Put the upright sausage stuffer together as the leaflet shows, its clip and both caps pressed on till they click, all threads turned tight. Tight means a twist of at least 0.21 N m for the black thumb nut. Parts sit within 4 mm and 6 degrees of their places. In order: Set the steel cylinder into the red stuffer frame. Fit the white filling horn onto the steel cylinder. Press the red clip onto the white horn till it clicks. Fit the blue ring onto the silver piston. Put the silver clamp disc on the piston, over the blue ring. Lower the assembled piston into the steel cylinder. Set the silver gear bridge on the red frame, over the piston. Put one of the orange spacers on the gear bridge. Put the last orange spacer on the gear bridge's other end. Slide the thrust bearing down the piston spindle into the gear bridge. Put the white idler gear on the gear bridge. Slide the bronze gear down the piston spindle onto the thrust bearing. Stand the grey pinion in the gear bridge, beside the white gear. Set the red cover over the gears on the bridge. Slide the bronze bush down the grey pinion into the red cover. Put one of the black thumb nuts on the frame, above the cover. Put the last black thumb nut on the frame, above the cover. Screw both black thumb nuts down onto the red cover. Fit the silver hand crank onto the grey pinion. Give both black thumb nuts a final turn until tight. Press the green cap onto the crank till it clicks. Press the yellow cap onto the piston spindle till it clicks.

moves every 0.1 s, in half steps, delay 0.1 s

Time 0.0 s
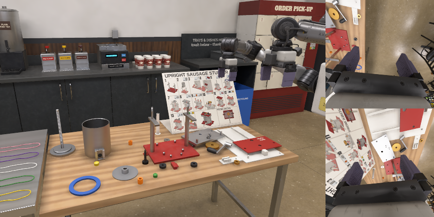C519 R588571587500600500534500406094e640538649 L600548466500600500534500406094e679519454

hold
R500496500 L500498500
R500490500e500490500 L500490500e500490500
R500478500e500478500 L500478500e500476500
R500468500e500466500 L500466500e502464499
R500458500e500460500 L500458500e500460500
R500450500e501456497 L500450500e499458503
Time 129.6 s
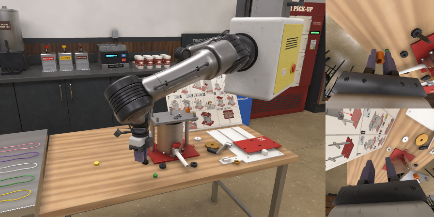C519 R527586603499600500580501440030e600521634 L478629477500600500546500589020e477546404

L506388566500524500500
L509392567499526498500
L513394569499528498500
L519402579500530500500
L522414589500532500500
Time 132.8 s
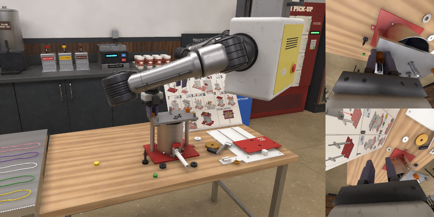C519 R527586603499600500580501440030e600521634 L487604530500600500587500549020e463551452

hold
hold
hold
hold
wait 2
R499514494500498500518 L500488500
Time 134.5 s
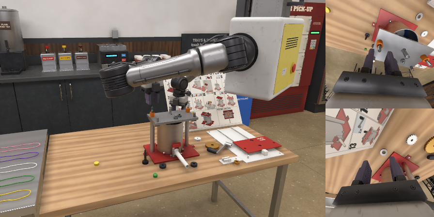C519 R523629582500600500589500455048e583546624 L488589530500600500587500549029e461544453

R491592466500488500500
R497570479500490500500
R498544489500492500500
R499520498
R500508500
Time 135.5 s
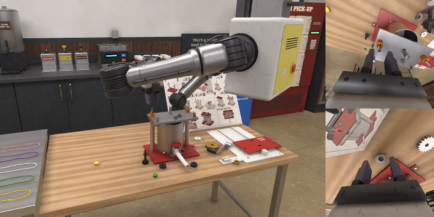C519 R521646577500600500592500462048e579557617 L488589530500600500587500550029e461544453

R501536495
R502536496
R499530498500500500493
R500520500
R500510500
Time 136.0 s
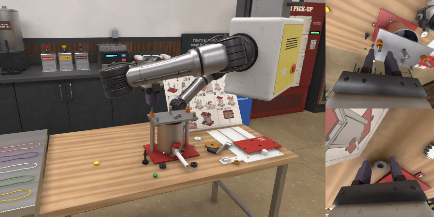C519 R522655576500600500592500462048e579563613 L488589530500600500587500550029e461544453

hold
hold
R500500500500500500481
hold
hold
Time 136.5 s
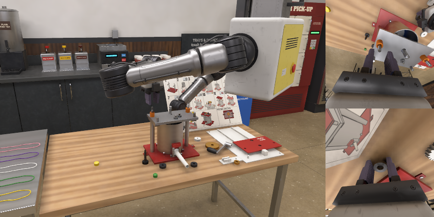C519 R522655576500600500592500462033e579563613 L488589530500600500587500550029e461544453

hold
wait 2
R500496500 L487496498
R500488500 L473492497
R498468501e497476511 L446486495
R498446501 L425484491
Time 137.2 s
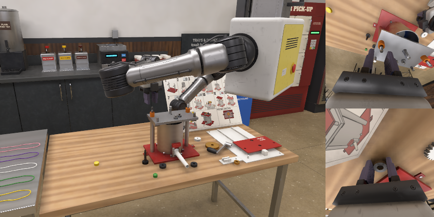C519 R522654576500600500592500462032e579563614 L485588530500600500587500550029e461543452

R498420501500498500500 L412490489
R500402500500496500500 L414500488
R502388499500494500500e508430533 L434504490
R502382499499494498500e502426527 L456504493
R498380497499492498500e502426522 L479502496
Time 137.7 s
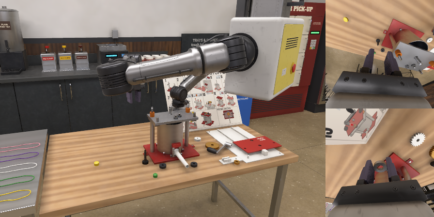C519 R522629576499600500594501465032e580545622 L464586527501600500587499550029e461540445

R497380490499492498500e500430516 L493502500
R492382479500492500500e493430509
R488386468500492500500
R483394452499490498500
R478406439499490498500
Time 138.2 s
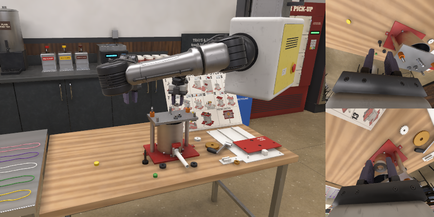C519 R520598571499600500596501472032e577528623 L462587527501600500587500550029e461540445

R472436421500490500500
R470466409500492500500
R469492400500492500500e425494435
R470506402500492500500
R477512425500494500500
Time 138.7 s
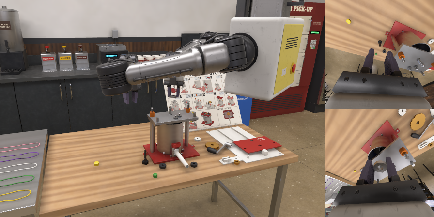C519 R513587551500600500598500479032e564524613 L462587527500600500587500550029e461540445

R486508453
R494504478
hold
hold
hold
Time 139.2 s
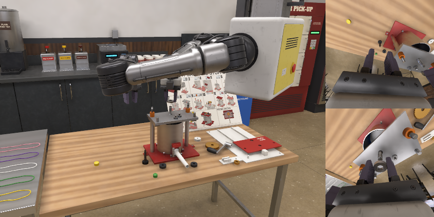C519 R510589540500600500598500482032e556525605 L462587527500600500587500550029e461540445

hold
R499504503
R499512503
R501520502498500501500
R501524502
R501526502
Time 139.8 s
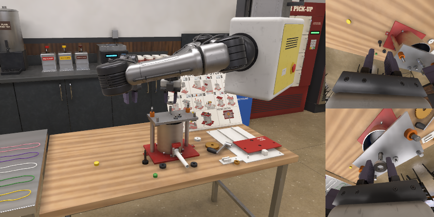C519 R510591540499600499598500482032e556527605 L462587527500600500587500550029e461540445

R500528500
R500534500
R500540500
R500538500
R498532501
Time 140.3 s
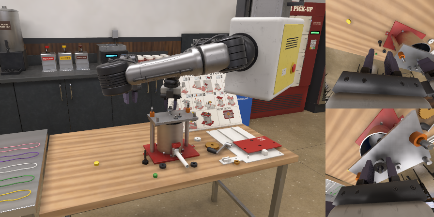C519 R510601540499600499598500482032e557533604 L462587527500600500587500550029e461540445

R500522500
R501512502
hold
hold
R500502500500500500510
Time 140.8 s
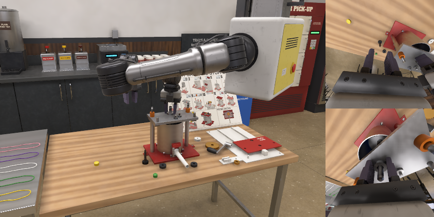C519 R510604540499600499598500482032e557535604 L462587527500600500587500550029e461540445

R500502500500500500509
hold
R500500500
hold
hold
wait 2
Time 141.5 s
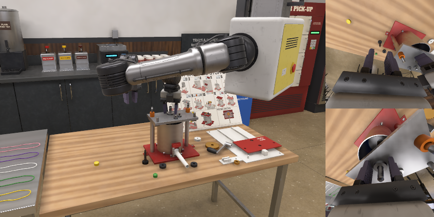C519 R510604540499600499598500482041e557536604 L462587527500600500587500550029e461540445

hold
R500490500
R500476500
R500462500
R499452503e498462504
R501450502e500464504 Le499496498
R504454502500500500514e505472509
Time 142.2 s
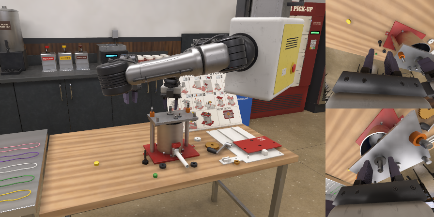C519 R510597540499600499598501482041e557531605 L462587527500600500587500550029e461540445

R514460512e516474519 L500498500
R530466524
R557470541
R577478557
R590494566
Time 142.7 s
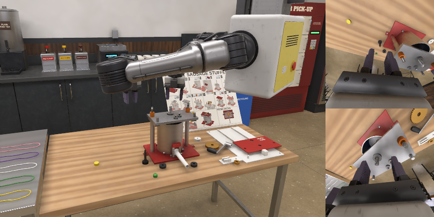C519 R516587545499600499598501482055e562524611 L462587527500600500587500550029e461538445

R592516566
R593542559
R589560552e581526547
R580574546
R570582540501498497500
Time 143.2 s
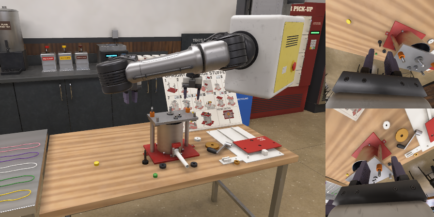C519 R540593561499600499598501482055e584526628 L462587527500600500587500550029e461539445

R545596529
R523610519502500499500
R507618512
R499620510e494566482
R496618509
